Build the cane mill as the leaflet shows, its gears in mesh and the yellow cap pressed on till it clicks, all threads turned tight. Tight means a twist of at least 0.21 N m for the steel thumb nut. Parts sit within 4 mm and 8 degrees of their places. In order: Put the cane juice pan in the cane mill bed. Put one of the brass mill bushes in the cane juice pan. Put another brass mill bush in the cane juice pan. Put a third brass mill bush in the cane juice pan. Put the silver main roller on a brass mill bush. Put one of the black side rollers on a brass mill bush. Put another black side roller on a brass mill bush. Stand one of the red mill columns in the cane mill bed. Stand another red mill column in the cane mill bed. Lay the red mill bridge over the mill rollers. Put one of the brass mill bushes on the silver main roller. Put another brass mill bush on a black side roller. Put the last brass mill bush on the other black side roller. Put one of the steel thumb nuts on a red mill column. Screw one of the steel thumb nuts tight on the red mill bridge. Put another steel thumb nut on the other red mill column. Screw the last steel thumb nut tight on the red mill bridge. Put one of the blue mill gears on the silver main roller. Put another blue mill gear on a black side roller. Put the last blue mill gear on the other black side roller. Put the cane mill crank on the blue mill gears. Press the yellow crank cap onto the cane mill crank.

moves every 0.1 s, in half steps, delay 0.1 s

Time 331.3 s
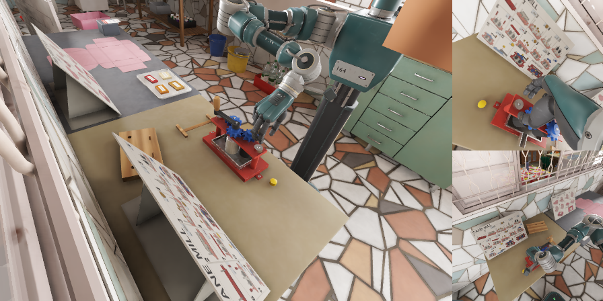C544 R547605376499600502421500439040t515519624i524574626m506574626r490540566l478540559e514545453

R565564447498500499500
R546586463
R526596479e520556465
R515596491e515552481
R507584497e510544492
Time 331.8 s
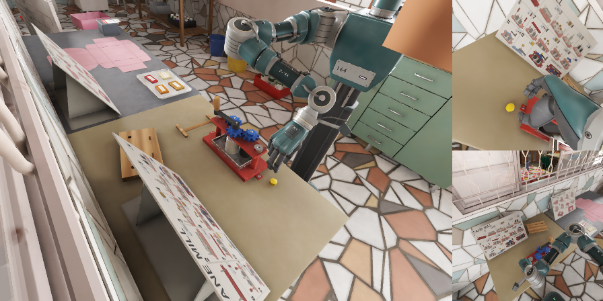C544 R557626367499600501421500439040t515519624i524574626m506574626r490540566l478540559e520557439

R504568500
R503538499
hold
hold
hold
R501510498498500499500t500505500i500494500m500494500
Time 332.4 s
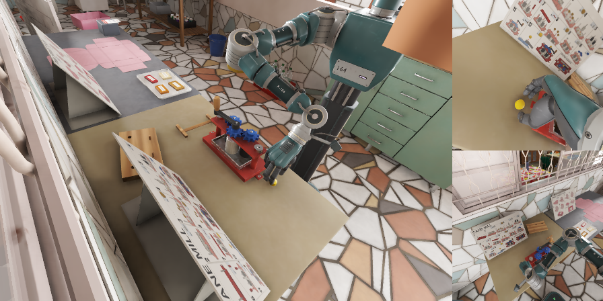C544 R557635367499600501421500439040t515519624i524574626m506574626r490540566l478540559e521562438

R500522496
R499528497t500505500i500494500m500494500
R501522498t500504500i500494500m500494500
R503512499t499504500i500494500m500494500
Ri500494500m500494500
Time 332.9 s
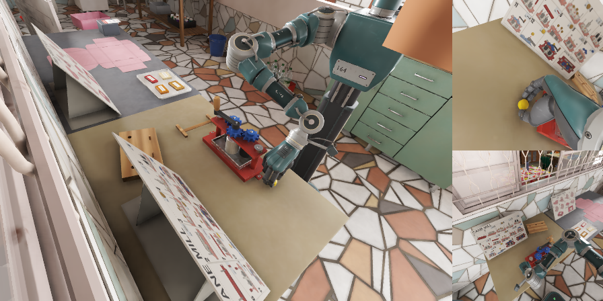C544 R557641366500600500421500439023t515526624i524564626m506564626r490540566l478540559e522566438

Rt500504500i500494500m500494500
R502500501t500504500i500494500m500494500
Rt500499500m500499499
Rt501510497i499495498m500495497r500500499l501500499
Rt502521493i498492496m499491495r500500497l501500498
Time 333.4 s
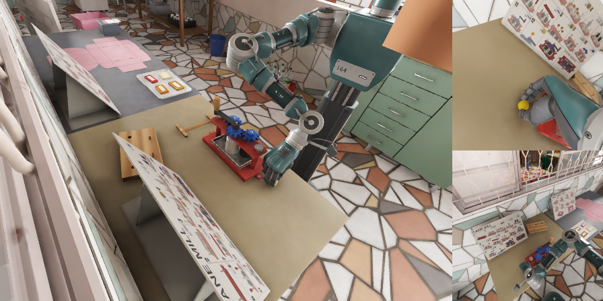C544 R557641366500600500421500439018t515526625i524559626m506560625r490540566l478540559e522566438

Rt503528490i497489495m499488494l501500497
Rr500500497
Ri497487495m500487494r500500497l500500498
R503496499i498487495r500500497l500500498
R503476499r500500497l500500498
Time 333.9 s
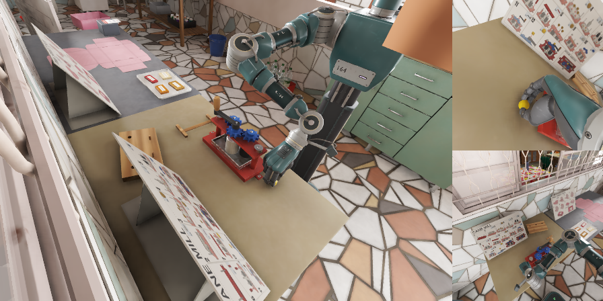C544 R557641366500600500421500439015t515529624i524559625m507560625r490540561l479540555e522566438

R503448499t502525491r500500497l501501498e492468502
R503412499e489448502
R502386501r500501498l500501498e486436507
R491376511e480430523
R476380523e477430540
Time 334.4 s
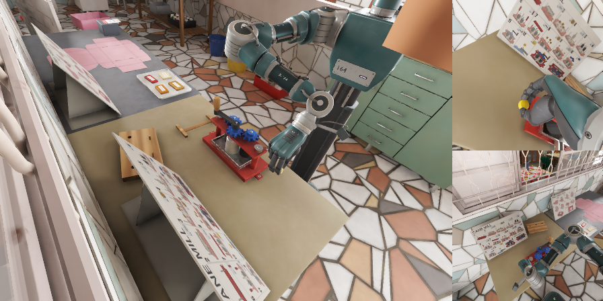C544 R556618367500600500421500439015t515529624i524559625m507560625r491541558l479541552e519553440

R451400542r499501499l500501498
R430424560
R413446572502500501500
R407460578r500501499e476476632
R405470577e486482636
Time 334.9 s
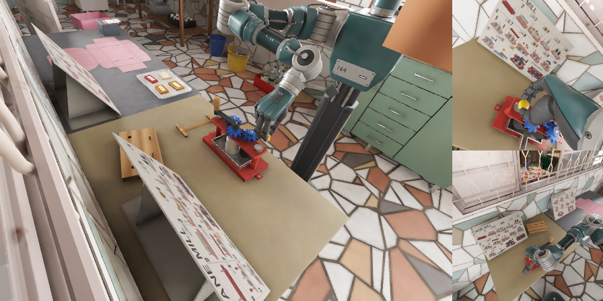C544 R537599382500600500421500439015t515529624i524559625m507560625r490542557l478542551e511542466

R410476573502500501500e496490628
R429492559e502502599
R454510542
R478512519502500501500
R494506506
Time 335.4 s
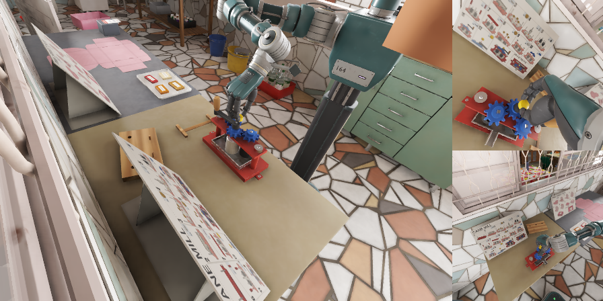C544 R521598396499600501421500439015t515529624i524559625m507560625r490542556l478542551e511542488

hold
hold
R502504501
R499510502497500501500
R499514502
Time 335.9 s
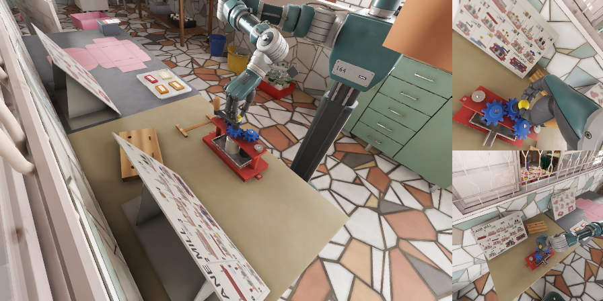C544 R520599396499600501421500439015t515529624i524559625m507560625r490542556l478542551e511543489

R502512501
R504512500
R506510499
hold
Rt504525492m499488495r500501500
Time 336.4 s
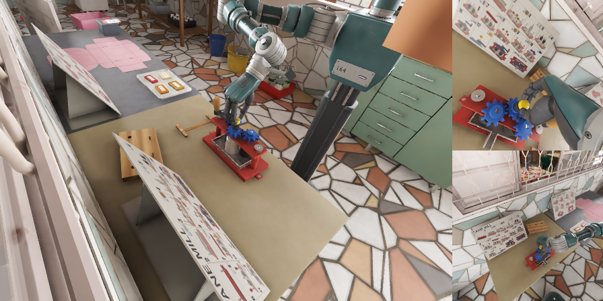C544 R520602396499600501421500439015t514529624i524559625m507560625r490542556l478542551e511544489

hold
hold
R502504501
R502508501
R503510499
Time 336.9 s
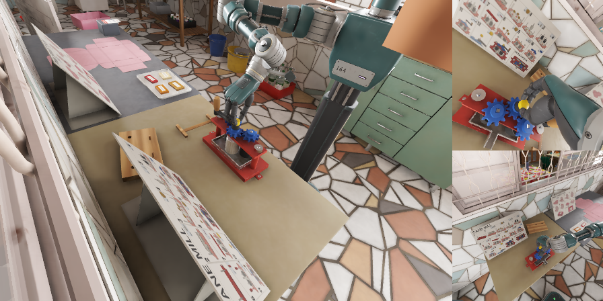C544 R520603396499600500421499439015t515529624i524559625m507560625r490543556l478542551e511545489

R503512499
R503516499
R502518501
R502518501
hold
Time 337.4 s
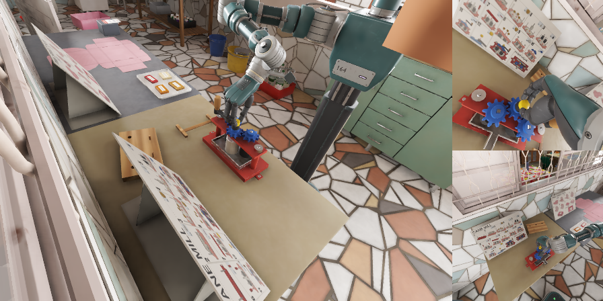C544 R520603396499600500421499439015t515529624i524559625m507560625r490543556l478542551e511545489

hold
R503508502
R503500502
R502494501
R503492502
R503492502
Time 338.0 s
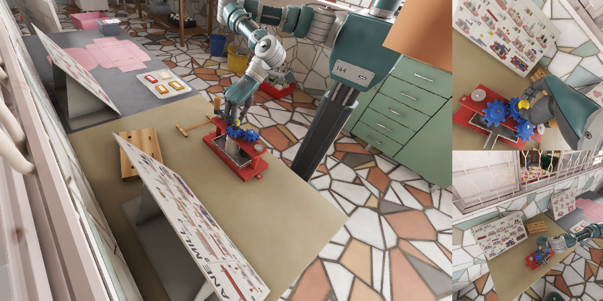C544 R520603396499600501421500439015t515529624i524559625m507560625r490543556l478542551e511545489

hold
hold
R503496499t501513496i498494498m499494497
R503500499t499500500i500499500m500499500
Rt500499500i500501500m500501500
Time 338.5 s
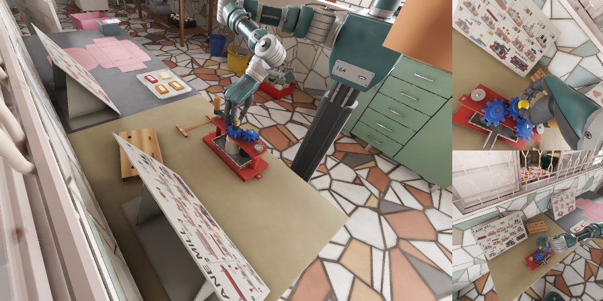C544 R520603396499600500421499439016t515529624i524559625m506560626r490543556l478542551e511545489

Rt500499500i500502500m500502500
Rt500499500i500502500m500502500
R504496500t500498500i500503500m500503500
R504474500t500493500i500510500m500509500r500498503l500499503
R504446500t500489500i499514500m500514500r500497504
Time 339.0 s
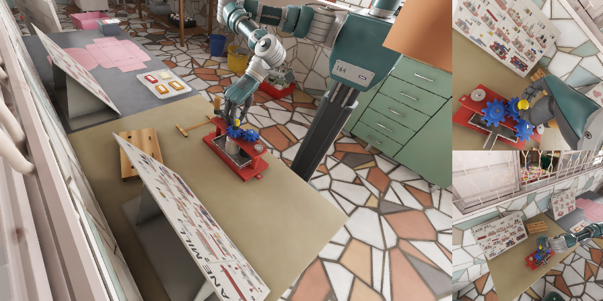C544 R520602396499600501421500439023t515525625i525563626m507564626r490543556l478542551e511544489

R503424499t500492500r500498506l501498506e503468502
R503414499t500497500l500499503e503462507
R504418498e503466502
R504432500r500500502l500500502e503474502
R504460500r500500502
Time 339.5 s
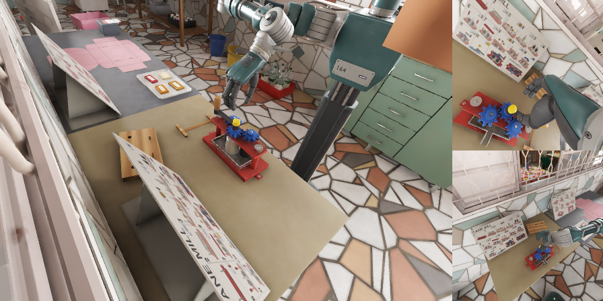C544 R520583396499600500421499439044t515517625i524576626m507577626r490540563l478540556e512536489

Rr500500502
R503498499r500500502l500500502
hold
hold
Rl501499501
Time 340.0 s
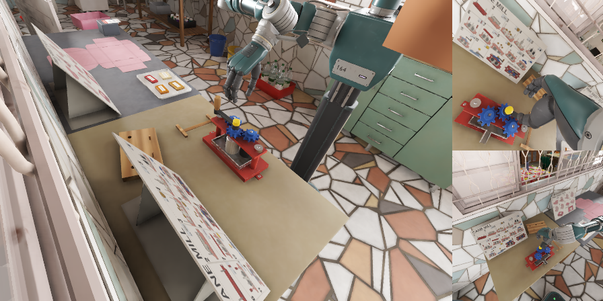C544 R520579396499600500421500439044t515517625i524576626m507577626r490540566l478540559e512535489

hold
hold
hold
hold
hold
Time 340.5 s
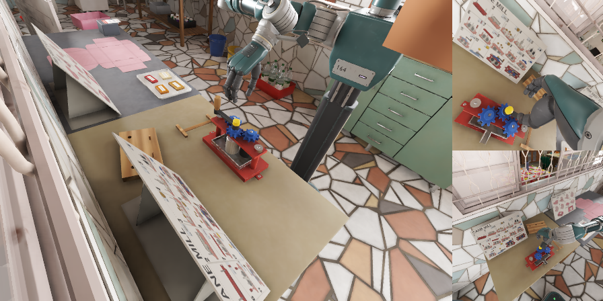C544 R520579396499600500421500439044t515517625i524576626m507577626r490540566l479539560e512535489

hold
hold
hold
hold
hold
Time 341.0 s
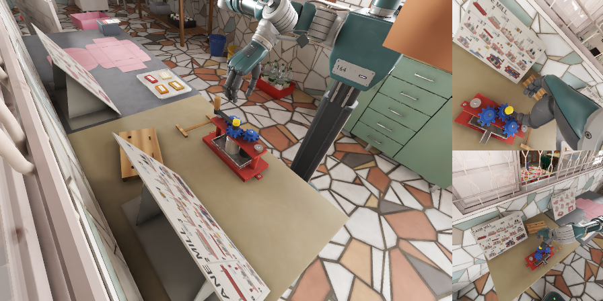C544 R520579396499600500421500439044t515517625i524576626m507577626r490540566l479539560e512535489

done
